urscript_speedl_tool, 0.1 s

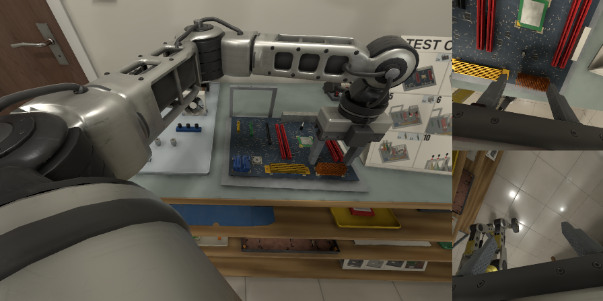R 515 102 -196, 0 100 0, 69 0 -72, 110. L 236 311 289, 0 100 0, 100 0 -5, 68. Base. Head 46 45. Camera 373, 0 70 71, 100 0 0

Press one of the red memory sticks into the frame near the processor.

speedl(in_tool([0.000, 0.000, 0.000, 0.00, 0.00, 0.00]), a=5) # right
rq_move(0) # right
speedl(in_tool([0.082, -0.195, -0.028, 0.00, 0.00, 0.00]), a=5) # left
rq_move(191) # left
set_base([0.000, 0.000, 0.00])
set_head([0.00, 0.00])
